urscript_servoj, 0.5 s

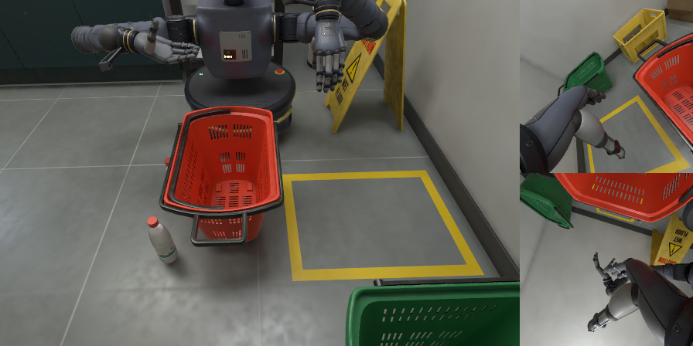R joints 101 71 -81 113 -16 32 -41, 507 -134 675, 41 71 58, -6 65 -76, 96, tips 15 -12 123, 21 106 124, 4 106 125, -13 107 122, -28 104 102. L joints 110 50 -70 98 80 -97 45, 548 246 585, 0 0 -100, -100 0 0, 96, tips 15 12 123, 21 -106 124, 4 -106 125, -13 -107 122, -28 -104 102. Torso joints 29. Camera 1301 72 1004, -69 1 -73, 3 100 -2
servoj([1.7543, 1.2339, -1.4062, 1.9803, -0.2726, 0.5598, -0.7176]) # right
rq_move(0) # right
set_thumb([0.015, -0.012, 0.123]) # right
set_index([0.021, 0.106, 0.124]) # right
set_middle([0.004, 0.106, 0.125]) # right
set_ring([-0.013, 0.107, 0.122]) # right
set_little([-0.028, 0.104, 0.102]) # right
servoj([1.9119, 0.8715, -1.2271, 1.7064, 1.3914, -1.7009, 0.7896]) # left
rq_move(0) # left
set_thumb([0.015, 0.012, 0.123]) # left
set_index([0.021, -0.106, 0.124]) # left
set_middle([0.004, -0.106, 0.125]) # left
set_ring([-0.013, -0.107, 0.122]) # left
set_little([-0.028, -0.104, 0.102]) # left
set_torso([0.029])

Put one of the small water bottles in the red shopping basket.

servoj([1.6155, 1.3210, -1.4323, 2.0168, 0.3260, 0.0536, -0.0622]) # right
servoj([1.9128, 0.8704, -1.2271, 1.7046, 1.3916, -1.7021, 0.7888]) # left
